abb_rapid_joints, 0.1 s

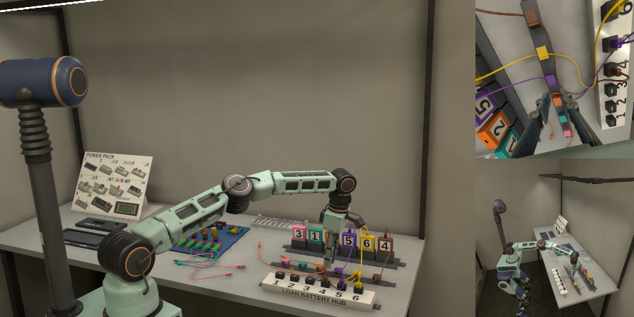R joints 5 77 -60 36 -115 -91 -139, 672 -200 906, -3 16 -99, -98 -22 -1, 25. Torso joints 361. Base. Camera -588 -906 1644, 73 63 -26, 64 -77 -6
MoveAbsJ [5.3,77.1,-60.2,35.9,-115.3,-91.0,-139.2], vmax, fine, tool0;
g_MoveTo 25.0;
Set_torso [361.3];
Set_base [0.0,0.0,0.0];

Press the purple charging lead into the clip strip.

MoveAbsJ [5.0,77.0,-60.4,36.1,-115.4,-90.9,-139.1], vmax, fine, tool0;
Set_base [-0.1,0.2,0.0];
